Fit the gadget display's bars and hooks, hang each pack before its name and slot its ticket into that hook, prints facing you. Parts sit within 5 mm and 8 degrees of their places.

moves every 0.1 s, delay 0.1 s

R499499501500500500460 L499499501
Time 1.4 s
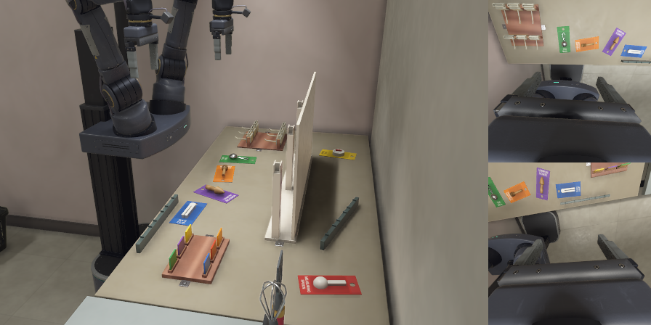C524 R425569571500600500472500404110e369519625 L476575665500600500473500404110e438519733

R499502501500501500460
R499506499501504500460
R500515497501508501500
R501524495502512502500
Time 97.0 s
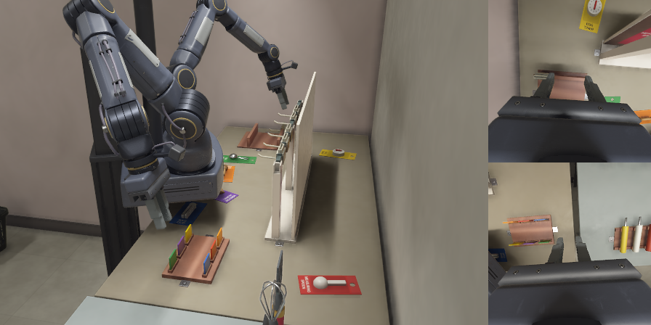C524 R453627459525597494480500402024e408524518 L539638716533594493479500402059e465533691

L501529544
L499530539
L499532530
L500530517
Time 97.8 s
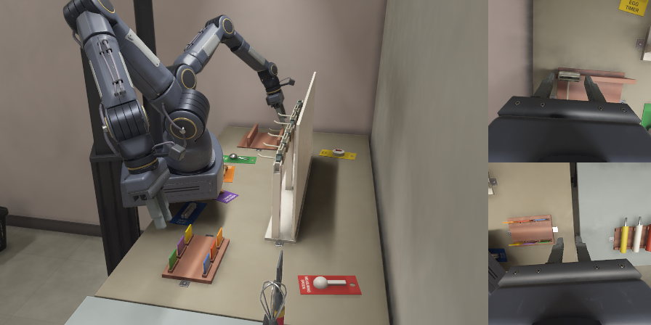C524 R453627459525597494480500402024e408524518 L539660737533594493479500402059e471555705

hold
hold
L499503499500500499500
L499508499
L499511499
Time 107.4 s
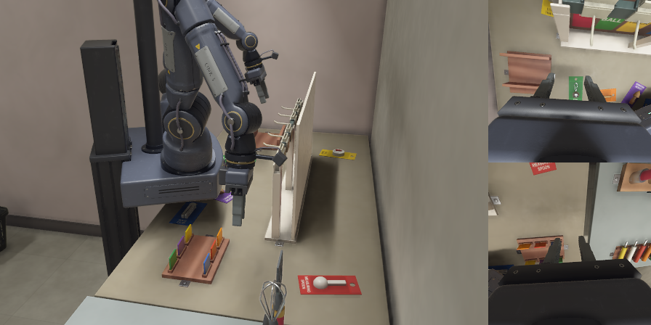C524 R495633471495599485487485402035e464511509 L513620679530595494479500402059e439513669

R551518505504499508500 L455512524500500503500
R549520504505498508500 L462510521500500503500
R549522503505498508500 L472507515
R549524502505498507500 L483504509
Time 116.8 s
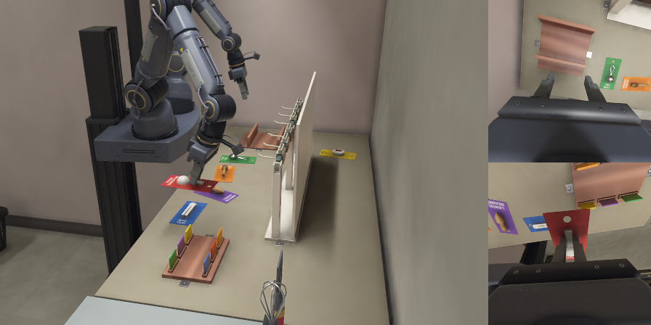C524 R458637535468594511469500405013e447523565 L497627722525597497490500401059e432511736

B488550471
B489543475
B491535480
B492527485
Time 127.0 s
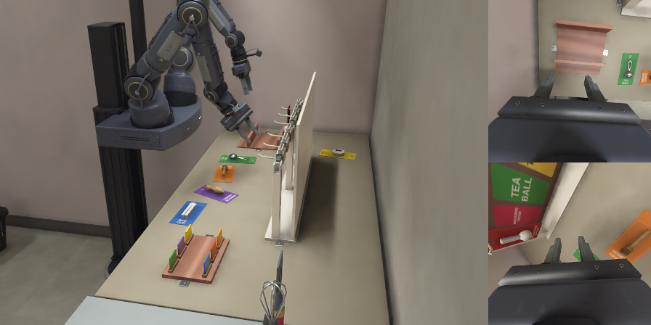C524 R503647644556582511427555459033e456528606 L499627739525597494479500402059e437511762

R480510488512506514500
R479510490511507515500
R478510491510507516500
R478510492509508516500
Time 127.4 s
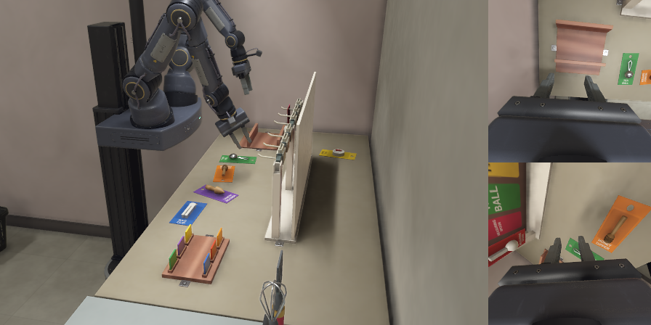C524 R495652639540589522414544475033e451529598 L499627739525597494479500402059e437511762

R478510493508508516500
R477510496507508516500
R477510498505508517500
R477511499504509517500
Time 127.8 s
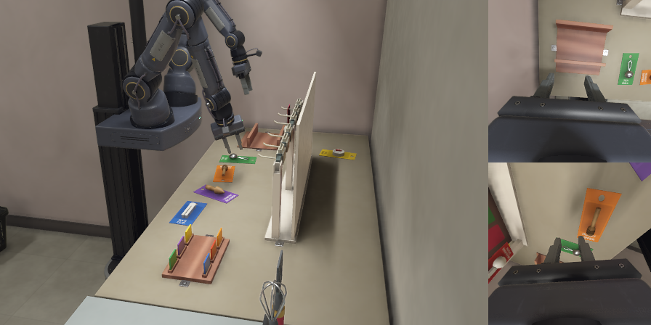C524 R486656636522593530404526490033e452528601 L499627739525597494479500402059e437511762

R479511499503509515500
R483514499503507512500
R487519500502504509500
R493521500501502505500
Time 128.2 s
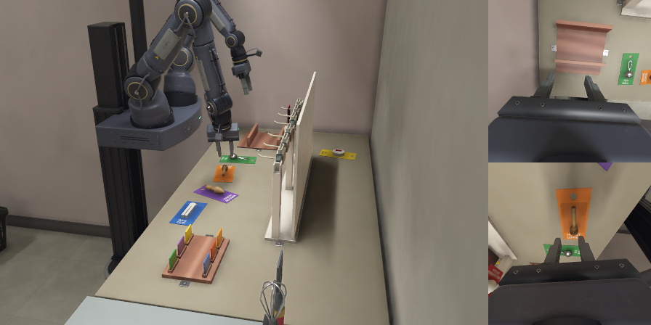C524 R478661636505594534400504503033e458530607 L499627739525597494479500402059e437511762

R497519500
R498512500
R499505500
hold
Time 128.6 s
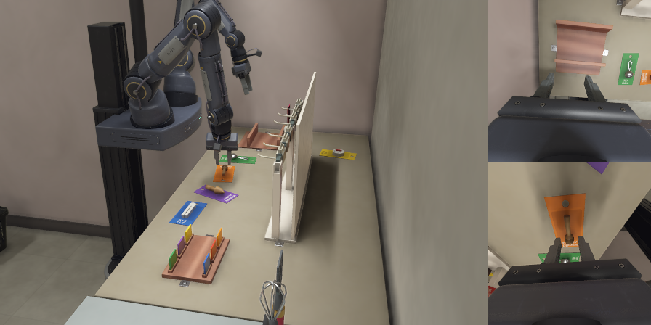C524 R476669636501594535400500504033e464537603 L499627739525597494479500402059e437511762

hold
hold
R499503500500501500500
R499508501
R499515501
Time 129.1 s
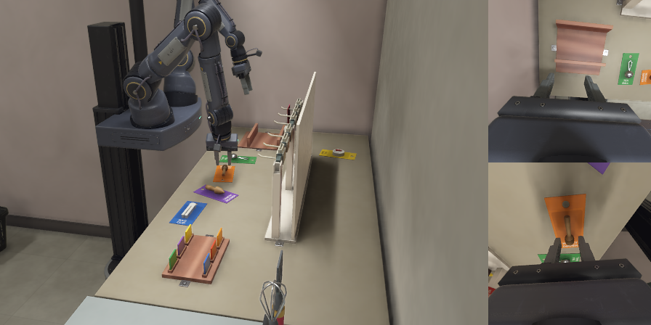C524 R476669636502594534400500505033e464538603 L499627739525597494479500402059e437511762

R500519500
R499517500
R499511500500500499496
R499506500
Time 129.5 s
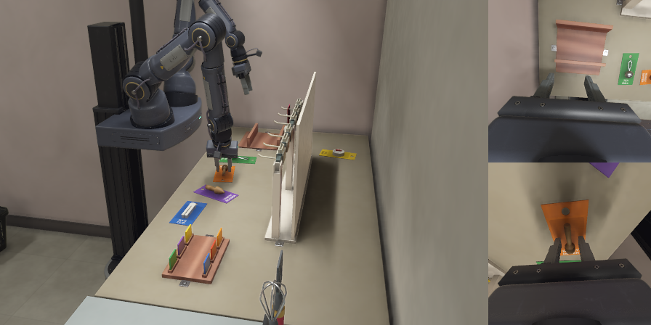C524 R476676636501594534400500505033e468545599 L499627739525597494479500402059e437511762

hold
R499500500499500500496
R499500500
R499500501500500500496
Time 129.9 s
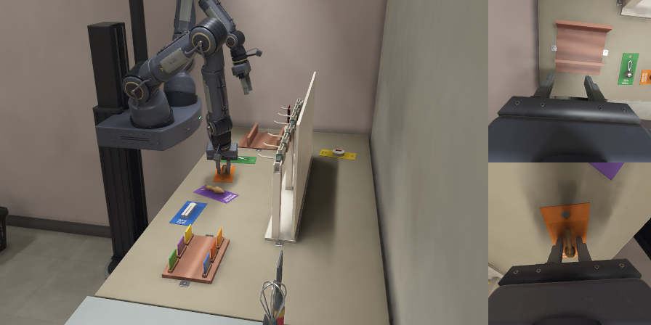C524 R476678636502594534400500505025e468547597 L499627739525597494479500402059e437511762

hold
R499499500500500500496
hold
R499499500500500500496
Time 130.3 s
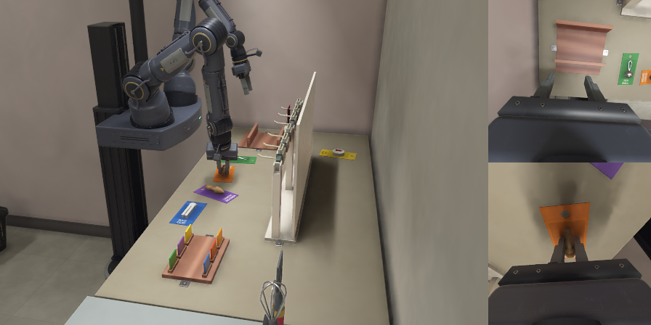C524 R476678636502594534400500505017e468547597 L499627739525597494479500402059e437511762

hold
R500500500500500500497
hold
R499500500500500500497
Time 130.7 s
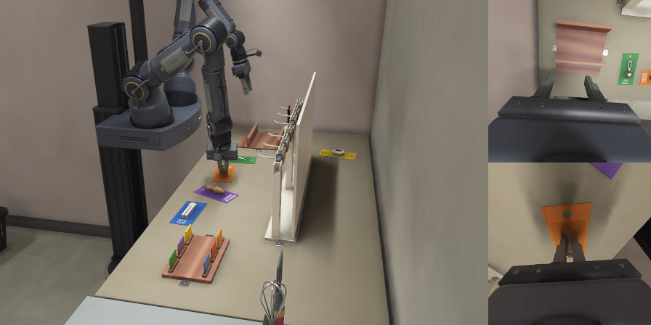C524 R476678636502594534400500505011e468547598 L499627739525597494479500402059e437511762

hold
R499499500
R499493500
R499487500
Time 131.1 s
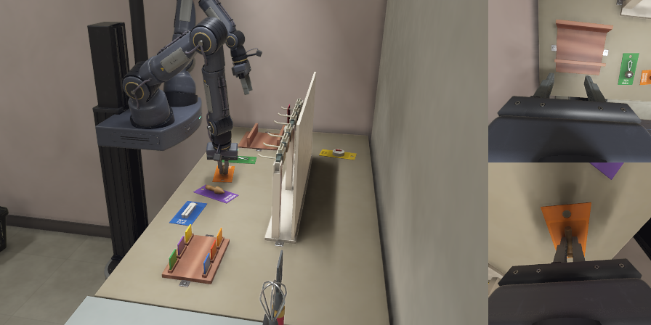C524 R476678636502594534400500505010e468547598 L499627739525597494479500402059e437511762

R500484497499499498500
R502483493497497497500
R505482487494494494500
R507482482492491492500
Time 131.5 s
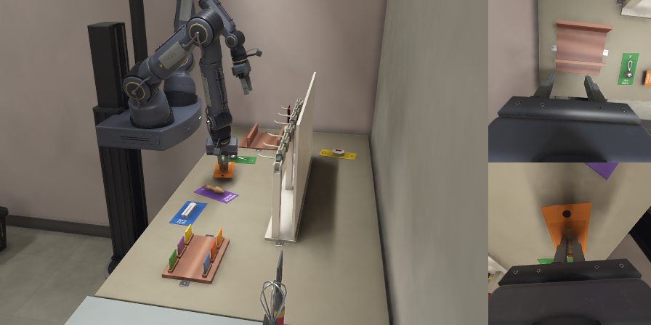C524 R476672635503595532400502503010e465540601 L499627739525597494479500402059e437511762

R508482476490489490500
R509481473489489489500
R509481472489489489500
R509481471488489488500
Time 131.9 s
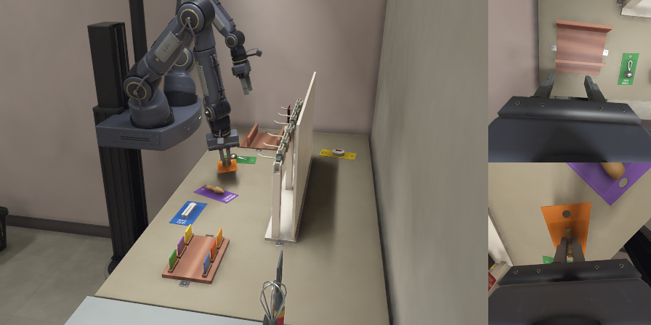C524 R480665626512597520402515488010e458531604 L499627739525597494479500402059e437511762

R510482470488489488500
R510483470488490489500
R509484470488490489500
R509485470488490488500
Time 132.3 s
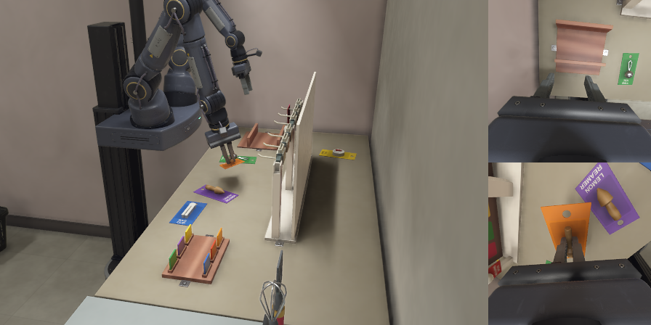C524 R484657613526596507409527469010e449525603 L499627739525597494479500402059e437511762

R509485470488490488500
R509485470487490489500
R509486471487490489500
R509486472487490488500
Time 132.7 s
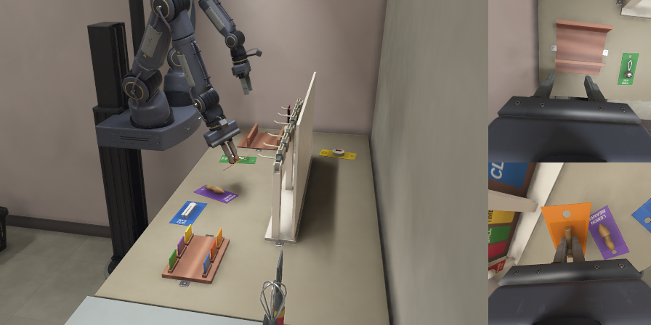C524 R488651601542591495420534451010e440523597 L499627739525597494479500402059e437511762

R509487472488491488500
R508488474488491489500
R508488475487491489500
R508489476486491489500
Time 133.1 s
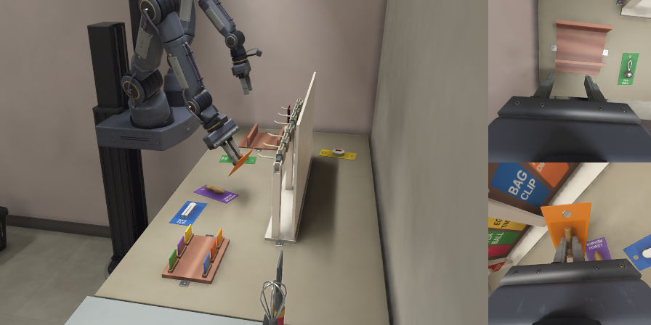C524 R492646589557581486434536434010e434524590 L499627739525597494479500402059e437511762

R507489478486492489500
R507490479486492488500
R507490481487491489500
R506491483487491489500
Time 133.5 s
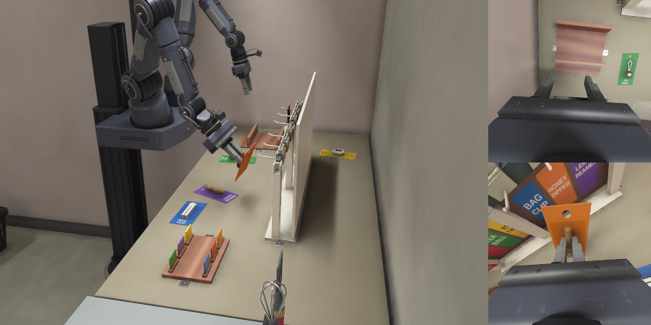C524 R496641579571567479448530420010e432527585 L499627739525597494479500402059e438511762

R506491485486492489500
R506492487486492489500
R506492489485492489500
R505493491485492489500
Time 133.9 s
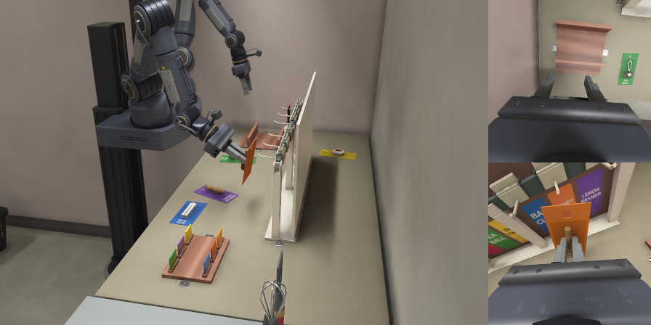C524 R499638573583551477463520409010e432532580 L499627739525597494479500402059e437511762

R505494494486492490500
R505495496487493491500
R507495497489494492500
R509497497492496494500
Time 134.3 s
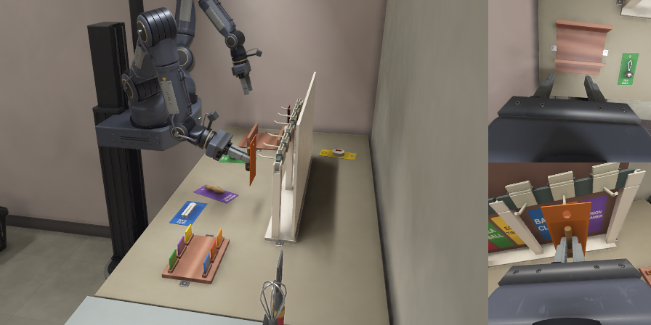C524 R501636570592534479475505403010e435539575 L499627739525597494479500402059e437511762

R511498497
R512499498
R507499499
hold
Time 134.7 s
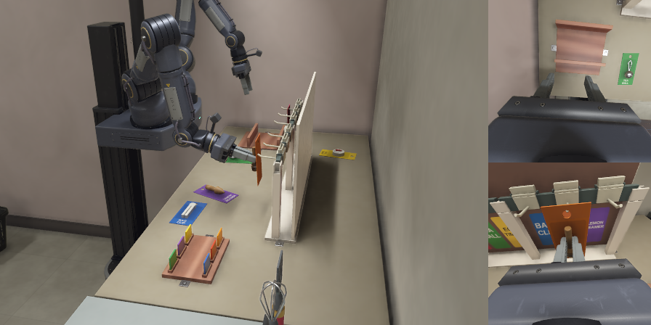C524 R506635568594528480479499402010e438542573 L499627739525597494479500402059e437511762

hold
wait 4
R500499502
hold
hold
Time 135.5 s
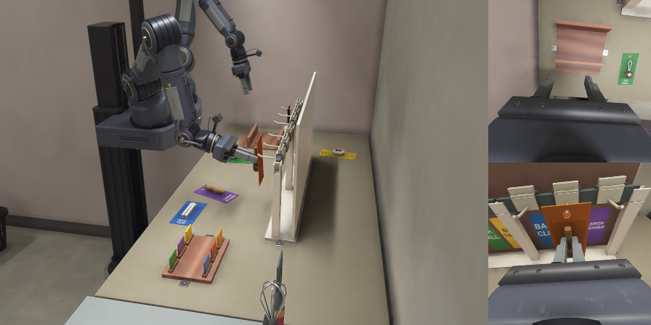C524 R506635568594528480479500402010e438542574 L499627739525597494479500402059e437511762

hold
R502501499
R505502499
R508502498
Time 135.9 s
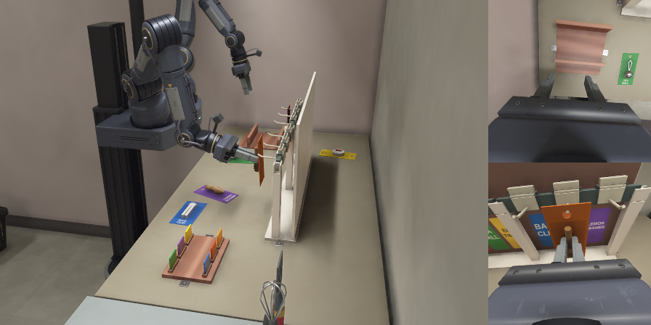C524 R507636568594528480479500402010e438542574 L499627739525597494479500402059e437511762

R510502498
R510503498
R510503498500500499500
R510502498
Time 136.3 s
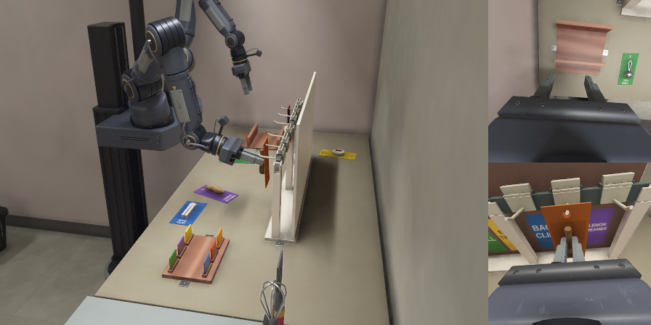C524 R512637567594528480479500402010e440544573 L499627739525597494479500402059e437511762

R510501499
R508502499
R506503499
R503502499
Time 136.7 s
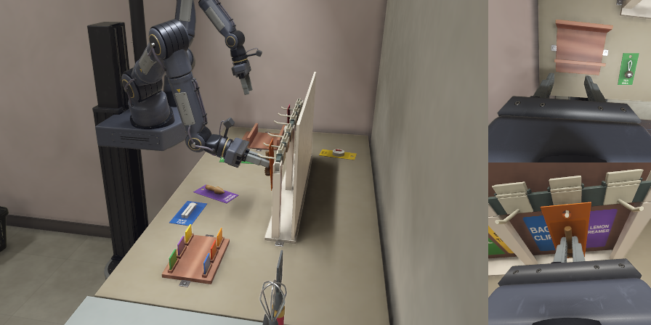C524 R516638566594527480479500402010e443546573 L499627739525597494479500402059e437511762

hold
hold
R499499501500500500520
hold
hold
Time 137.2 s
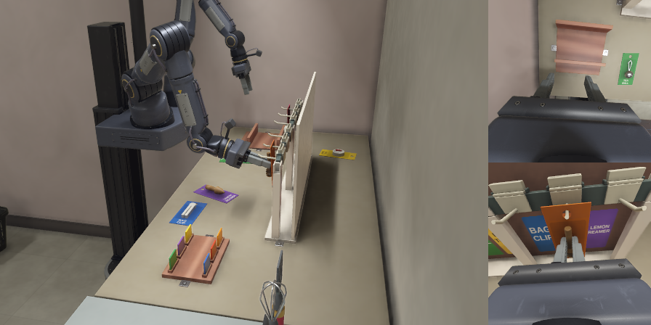C524 R516639566594527480479500402010e443547573 L499627739525597494479500402059e437511762

hold
hold
hold
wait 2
R496498501
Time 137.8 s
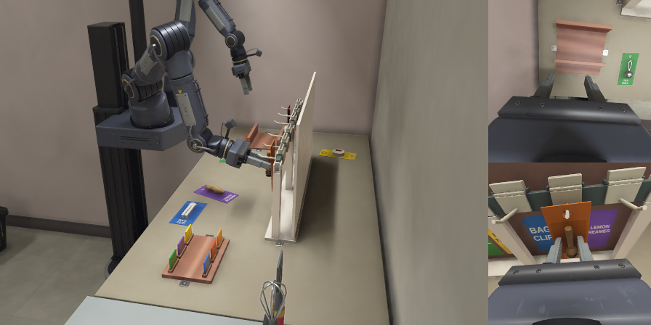C524 R516639566594527480479500402030e443547573 L499627739525597494479500402059e437511762

R490497502
R481495504500500501510
R473493506501500502500
R473494508503501505500
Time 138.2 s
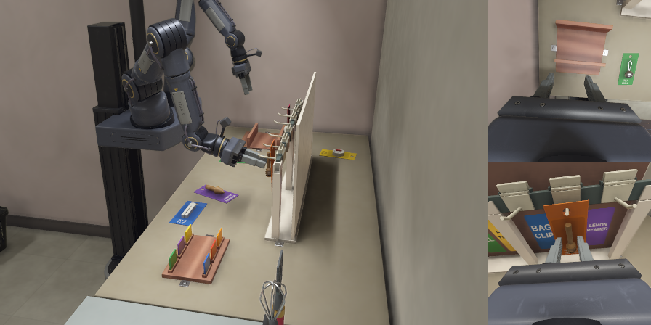C524 R511638567594528480479500402030e441545573 L499627739525597494479500402059e437511762

R477498507505502509500
R482502508507502513500
R483505508508503516500
R481507511509503518500
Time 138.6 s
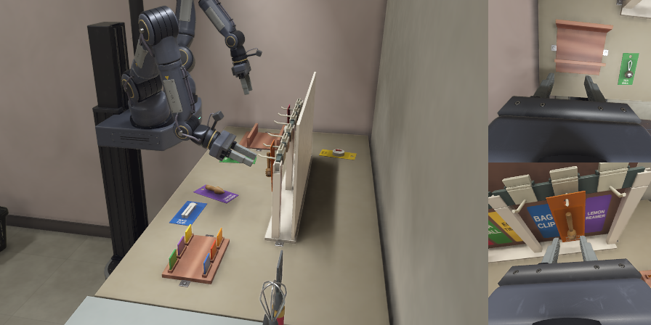C524 R502638570588543480476505403040e436537577 L499627739525597494479500402059e437511762

R480508513509504518500
R479508515508504518500
R478509516508504518500
R477510517508504518500
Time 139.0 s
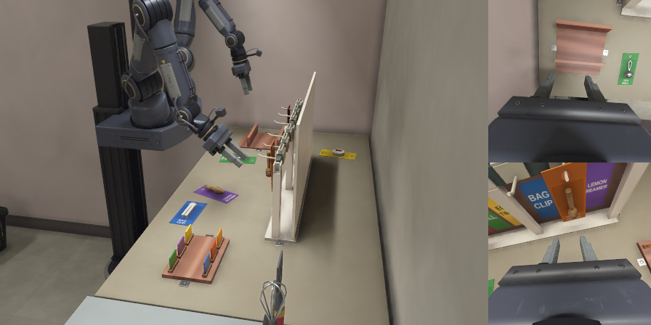C524 R494641576573566482469509405040e431528584 L499627739525597494479500402059e437511762

R475511518508504519500
R475512519508503519500
R475512520508504519500
R476513520507504518500
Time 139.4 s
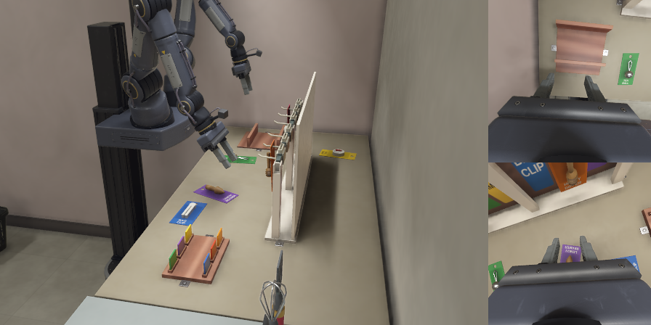C524 R484646583552585488461511409040e429522591 L499627739525597494479500402059e438511762

R477514520506505518500
R477516519506505519500
R478517518506505519500
R479518517505505519500
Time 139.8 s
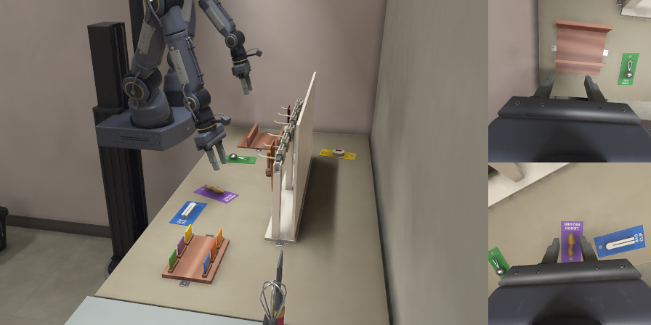C524 R475652591527596494452508413040e437521599 L499627739525597494479500402059e437511762

R481519516505505518500
R486521513504505514500
R490525509502504510500
R494524505501502506500
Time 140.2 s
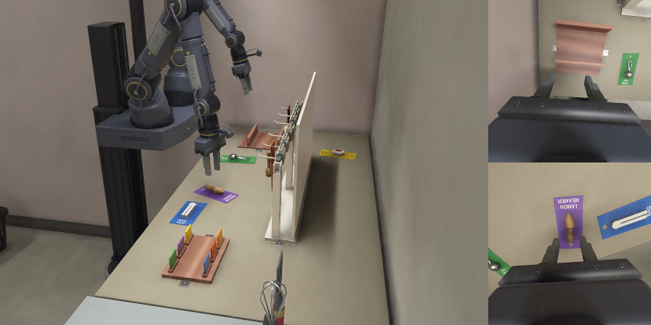C524 R468661598504600499444502417040e450525604 L499627739525597494479500402059e437511762

R497521502
R498514500
hold
hold
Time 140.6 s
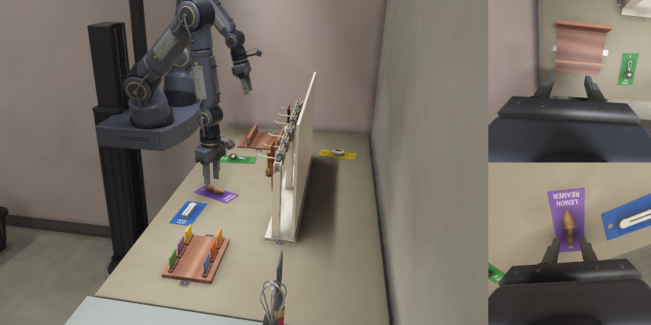C524 R467669598500600500444500417040e459532603 L499627739525597494479500402059e437511762

hold
R500504500
R500509500
R500516500
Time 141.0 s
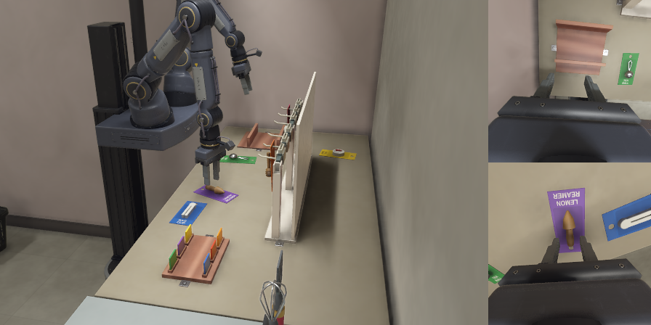C524 R467670598500600500444500417040e459533603 L499627739525597494479500402059e437511762

R499520500
R499519500
R499513500500499500496
R500506500
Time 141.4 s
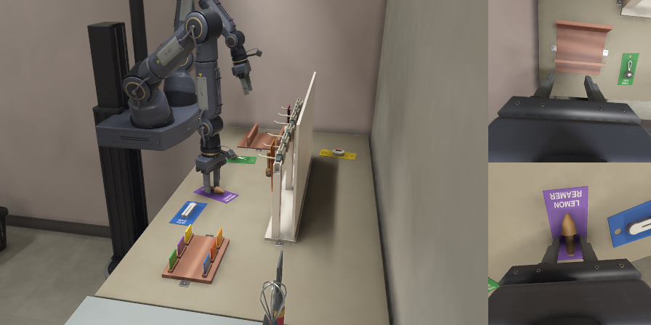C524 R468678598500600500444500417040e465540600 L499627739525597494479500402059e437511762

hold
R499500500500500500496
R499500500500500500496
R499500500500500500496
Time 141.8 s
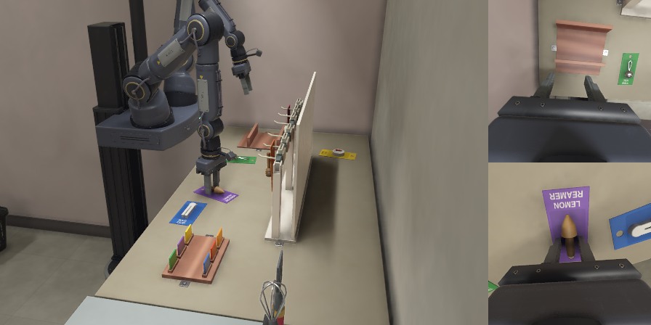C524 R467679598500600500444500417032e466542599 L499627739525597494479500402059e437511762

R500499500500500500496
R499499500500500500496
R499499500500500500496
R499500500500500500496
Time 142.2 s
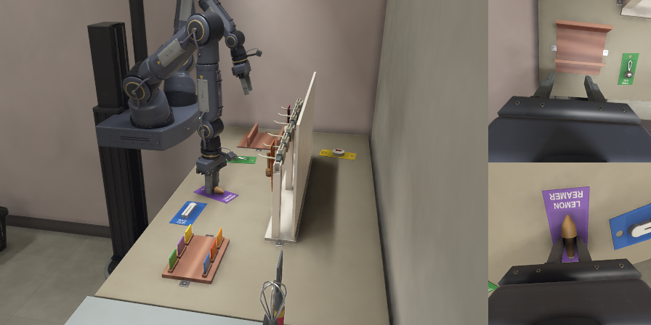C524 R468679598500600500444500417024e466542600 L499627739525597494479500402059e437511762

R499500500500500499496
R499499500500500499496
R499499500500500500496
R500499501500500500496
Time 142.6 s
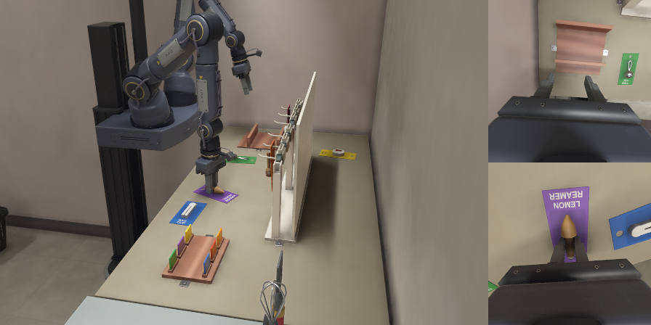C524 R467679598500600500444500417017e465542599 L499627739525597494479500402059e437511762

hold
R499498500500501500496
R499493500
R499487500
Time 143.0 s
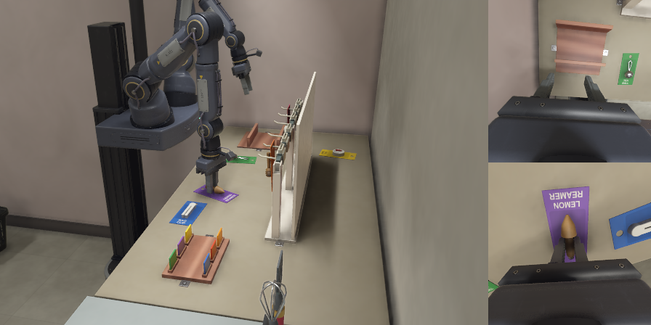C524 R468678598500600500444500417017e465542599 L499627739525597494479500402059e437511762

R500484499502501499500
R502483497504503499500
R504483493508507498500
R506482491511511497500
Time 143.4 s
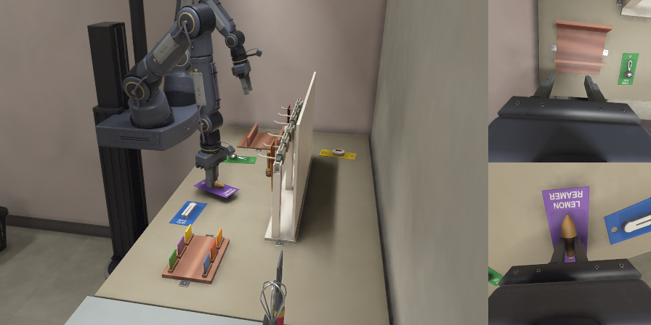C524 R468672597501600504441504419017e460536598 L499627739525597494479500402059e437511762

R507481488514513496500
R508481488514513495500
R509480487514514495500
R509481487514514495500
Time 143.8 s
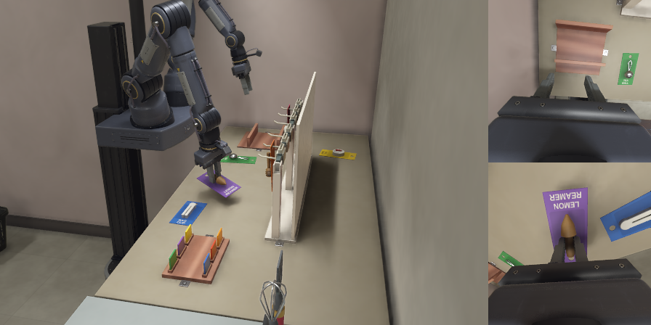C524 R472664592509597522428522434017e443533585 L499627739525597494479500402059e437511762

R509483487514514495500
R509483487514514495500
R509484487514514495500
R508485488514513494500
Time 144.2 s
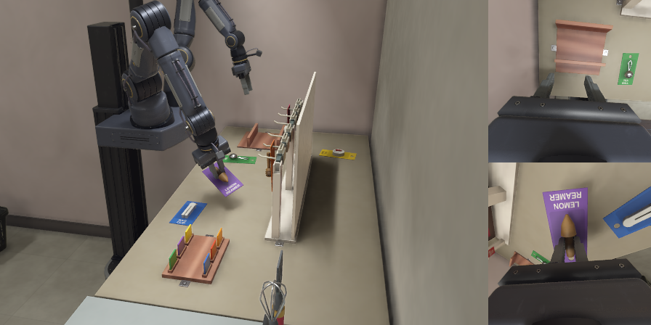C524 R476657587522590537419538455017e430534577 L499627739525597494479500402059e437511762

R508486487514514494500
R508486487514514495500
R509487487514514495500
R509487487514514494500
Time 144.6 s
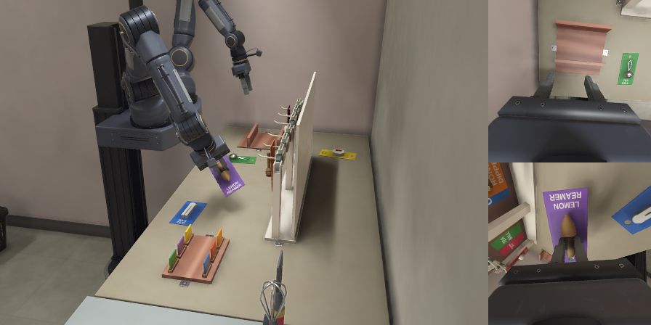C524 R479651581537579549416551481017e423537572 L499627739525597494479500402059e437511762

R508488487513514494500
R508488486513515494500
R508489487513514494500
R507489486514514494500
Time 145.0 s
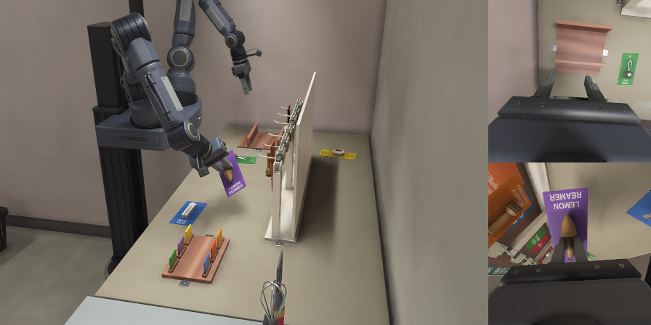C524 R483646575554565553420559509017e418541568 L499627739525597494479500402059e437511762

R507490487514514494500
R507490487513514494500
R507490487513514494500
R508490486513514494500
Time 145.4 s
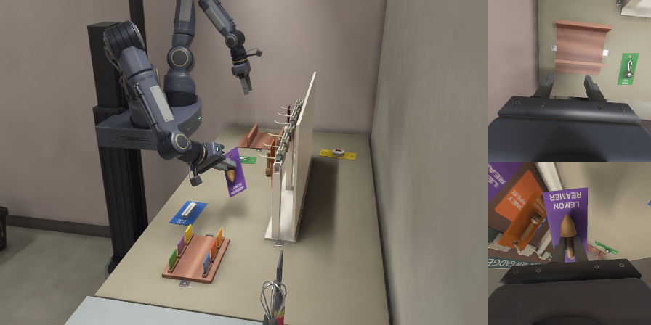C524 R486643569569550552429561536017e414546564 L499627739525597494479500402059e438511762

R507491487514514494500
R507492488513514494500
R507492487513515494500
R506493488513514494500
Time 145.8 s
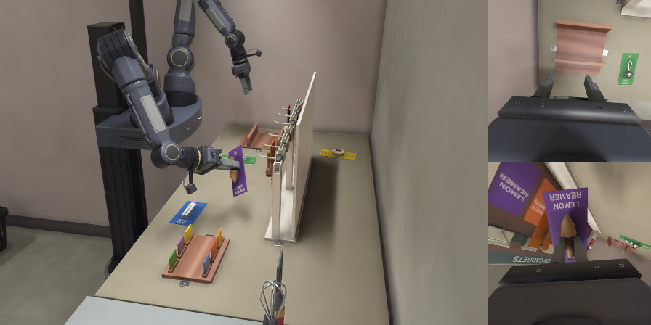C524 R490639563583534545444557560017e410551561 L499627739525597494479500402059e438511762

R506493489513514493500
R506493488513514493500
R505494489513514494500
R505494489513514494500
